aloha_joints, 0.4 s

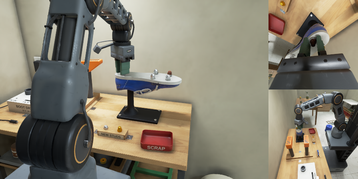R joints -10 21 90 0 69 42, 525 83 951, -1 0 -100, 53 85 -1, 23. Torso joints 385. Base. Camera -197 -277 1203, 85 36 -39, 39 -92 -1
[-0.176, 0.372, 1.571, 0.001, 1.209, 0.730, 0.24, 0.385, 0.000, 0.000, 0.000]

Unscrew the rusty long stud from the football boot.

[-0.174, 0.372, 1.572, 0.006, 1.207, 1.680, 0.24, 0.385, 0.000, 0.000, 0.000]
